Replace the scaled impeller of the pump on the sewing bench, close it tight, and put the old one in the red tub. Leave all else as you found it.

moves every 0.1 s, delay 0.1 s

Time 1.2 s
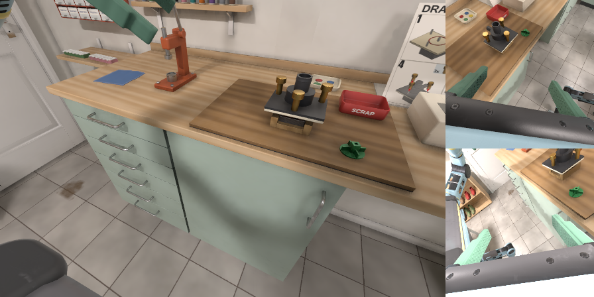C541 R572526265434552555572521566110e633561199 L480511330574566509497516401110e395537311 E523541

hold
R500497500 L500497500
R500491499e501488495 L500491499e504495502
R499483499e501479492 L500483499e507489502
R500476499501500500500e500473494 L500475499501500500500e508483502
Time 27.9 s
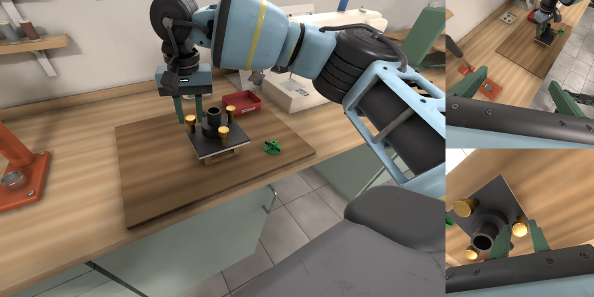C545 R479576348500600500400500497033e554534331 L405511284540566563575516436110e370540209 E471545

R500500500500556500500
R500500500499556501500
R500500500499556501500
R500500500500556500500
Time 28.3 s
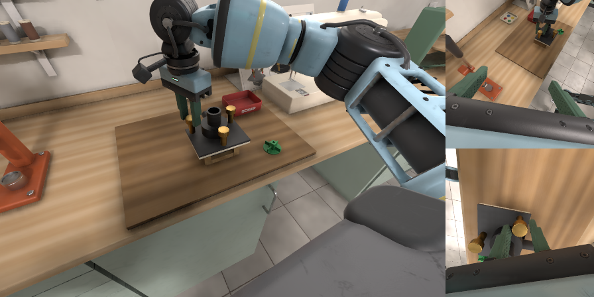C545 R479576348500600500431500572033e554532331 L405511284540566563575516436110e370540209 E471545

R500500500500556499500
R500500500500555500500
R500500500500556500500e502494499
R500500500499556500500
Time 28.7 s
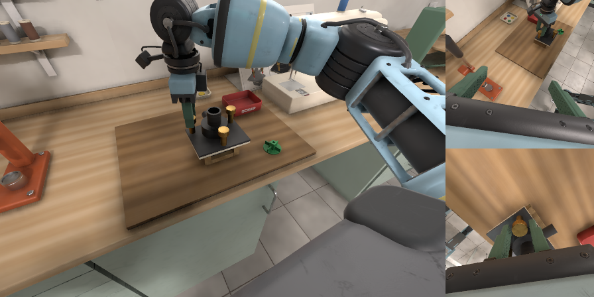C545 R480576348500600500517500599033e554531330 L405511284540566563575516436110e370540209 E471545

R500500500499556500500
R500500500500556500500
R500499500500556500500
R500500500500555500500
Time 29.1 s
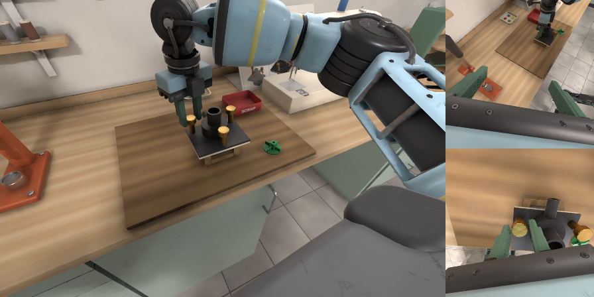C545 R479576348500600500585500553033e555529330 L405511284540566563575516436110e370540209 E471545

R500500500499555500500
R500500500499556500500
R500500500500556500500e499494499
R500500500500556500500
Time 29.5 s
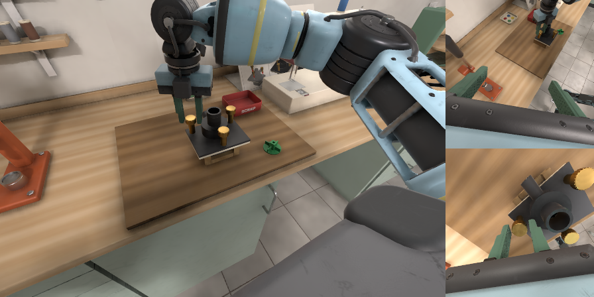C545 R479576348499600500599500484033e555529330 L405511284540566563575516436110e370540209 E471545

R500500500499556500500
R500500500499556500500
R500500500499552499500
R500500500500533500500
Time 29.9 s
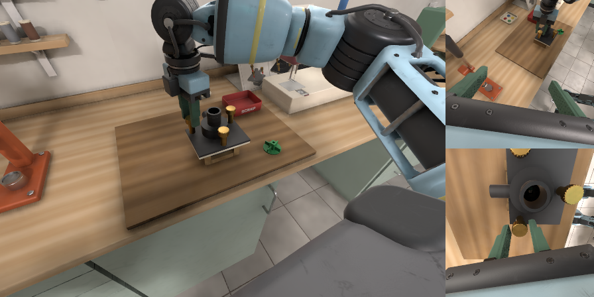C545 R479576348499600500554500416033e555527330 L405511284540566563575516436110e370540209 E471545

R499500500500508500488
R500500500500479500500e499499500
R500500500500456500500
R500500500500446500500
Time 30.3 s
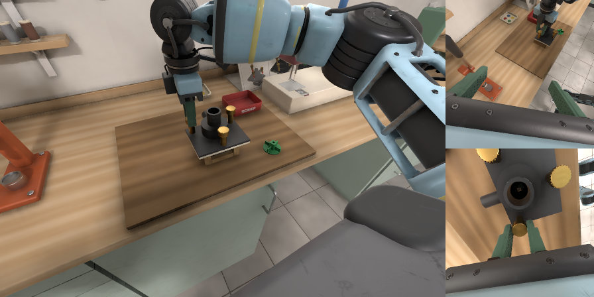C545 R479576348500600500540500409025e554527330 L405511284540566563575516436110e370540209 E471545

R500500500501444500495
R500500500501444500500
R500500500500444500500
R500500500500444501500e501502501
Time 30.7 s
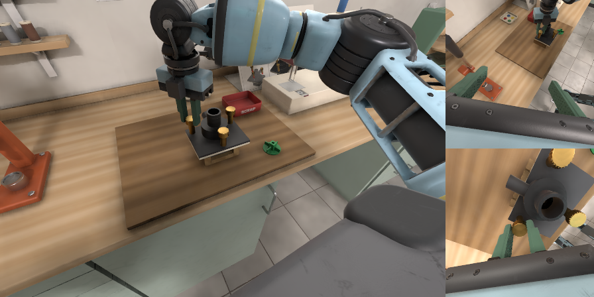C545 R479576348500600500597500477025e554529330 L405512284540566563575516436110e370540209 E471545

R500500500501444501500
R500500500501444501500
R500500500500444500500
R500500500500444500500
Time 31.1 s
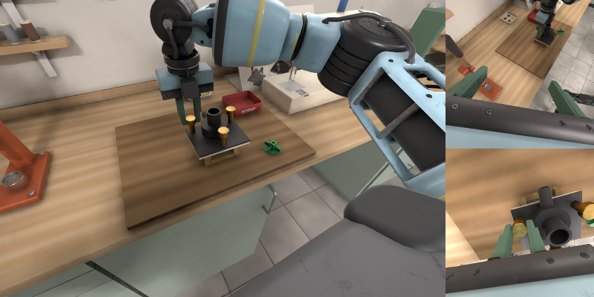C545 R479576348500600500588500548025e554530330 L405512284540566563575516436110e370540209 E471545

R500500500500444500500
R500500500500444500500e501501500
R500500500500444501500
R500500500500444501500
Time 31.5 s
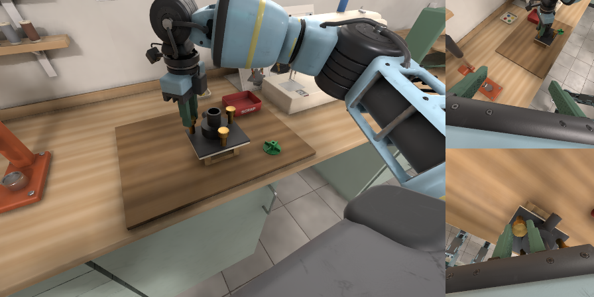C545 R479576348500600500524500597025e554531330 L405511284540566563575516436110e370540209 E471545

R500500500501444500500
R500500500501444500500
R500500500500444500500
R500500500500444500500e500501500
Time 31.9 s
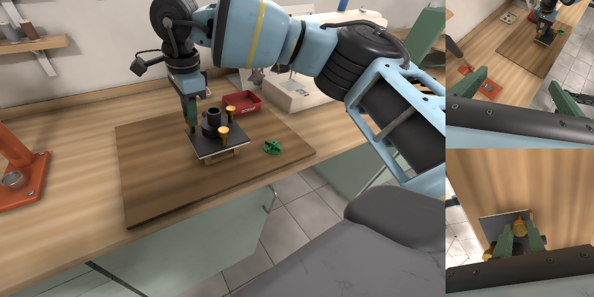C545 R479576348500600500436500576025e554533331 L405511284540566563575516436110e370540209 E471545

R500500500500444501500
R500500500500444501500
R500500500501444500500
R500500500501444500500
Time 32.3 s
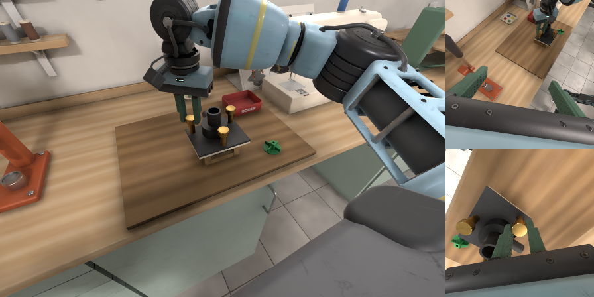C545 R479576348500600499401500514025e554534331 L405511284540566563575516436110e370540209 E471545

R500500500500444501500e501498500
R500500500500444501500
R500500500500448500500
R500500500500467500500
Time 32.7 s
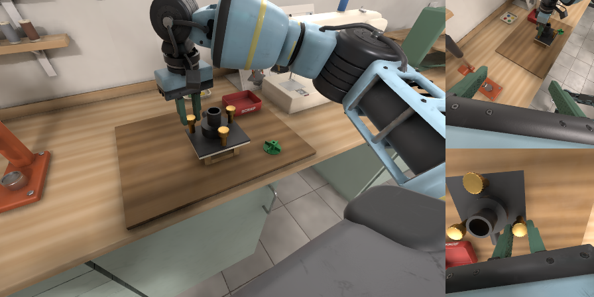C545 R479576348500600500430500429025e554534331 L405511284540566563575516436110e370540209 E471545

hold
hold
hold
R500500500500523500515
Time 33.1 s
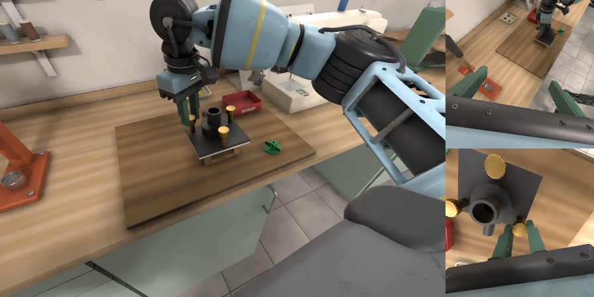C545 R479576348500600500445500417025e554534331 L405511284540566563575516436110e370540209 E471545

R500500500500546500508
R500500500500555500500
R500500500500556500500
R500500500500556500500
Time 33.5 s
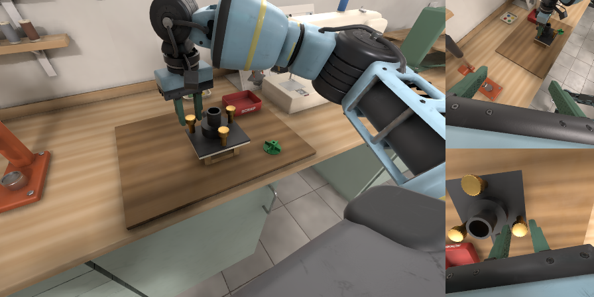C545 R479576348500600500406500466033e554534331 L405511284540566563575516436110e370540209 E471545

R500500500500556500500
R500500500499556500500e502494499
R500500500499556501500
R500500501500556500500
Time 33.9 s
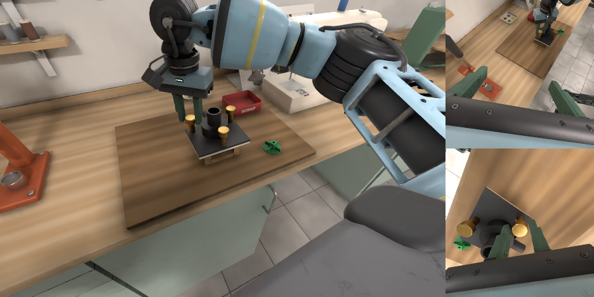C545 R479576348500600500407500538033e554533331 L405511284540566563575516436110e370540209 E471545

R500500500500556500500
R500500500500556500500
R500500500500556500500
R500500500499555500500
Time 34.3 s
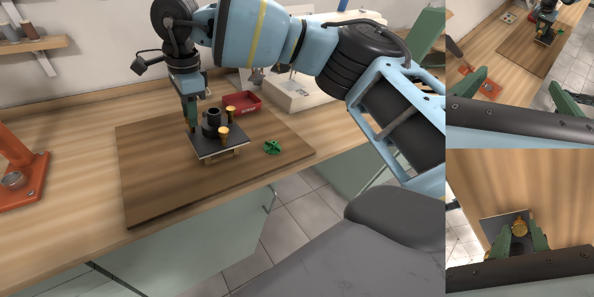C545 R479576348500600500476500597033e554532330 L405511284540566563575516436110e370540209 E471545

R500500500499555500500
R500500500500556500500
R500500500500556500500e501493500
R500500500500556500500
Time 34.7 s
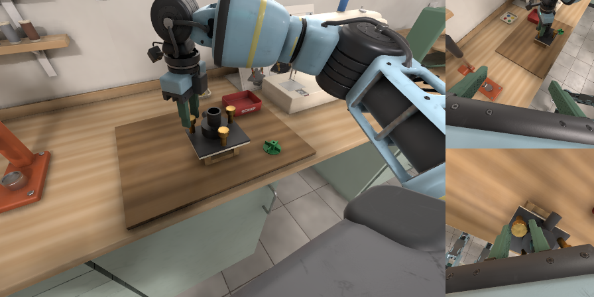C545 R479576348500600500555500583033e554530330 L405511284540566563575516436110e370540209 E471545

R500500500499556500500
R500500500499556500500
R500500500500556500500
R500500499500556499500
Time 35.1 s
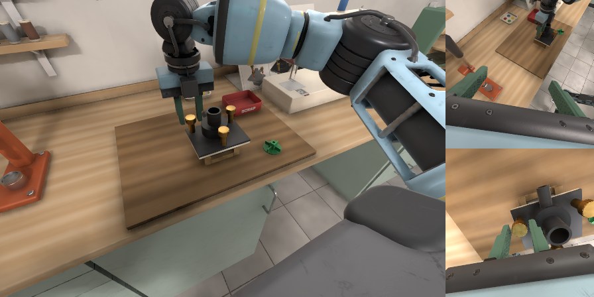C545 R479576348499600500599501515033e555528330 L405511284540566563575516436110e370540209 E471545

R500500499499556500500
R500500500499556500500
R500500501500556500500
R500500500500556500500e500491498
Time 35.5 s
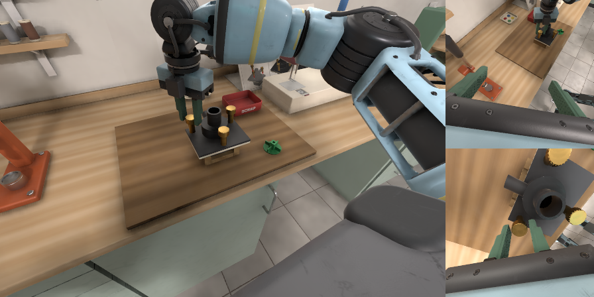C545 R479576348500600500577500436033e555527330 L405511284540566563575516436110e370540209 E471545

R500500499499552500500
R500499500499532500500
R500500500500508500488
R500500500500479500500
